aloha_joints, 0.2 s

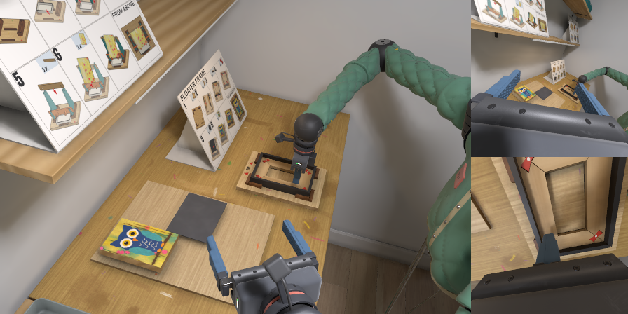R joints 79 62 -98 132 -106 81 72, 549 -246 61, 0 0 -100, 0 -100 0, 0. L joints 24 40 37 122 -72 85 -14, 568 485 508, 56 -83 -7, -82 -56 6, 110. Torso joints 672. Base. Camera 504 956 1008, 17 -78 -60, -95 -28 10
[0.410, 0.692, 0.639, 2.138, -1.251, 1.487, -0.247, 1.00, 1.384, 1.077, -1.704, 2.298, -1.843, 1.408, 1.251, 0.00, 0.672, 0.000, 0.000, 0.000]

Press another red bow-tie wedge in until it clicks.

[0.410, 0.692, 0.638, 2.137, -1.252, 1.487, -0.249, 1.00, 1.385, 1.039, -1.683, 2.207, -1.815, 1.408, 1.195, 0.00, 0.672, 0.000, 0.000, 0.000]
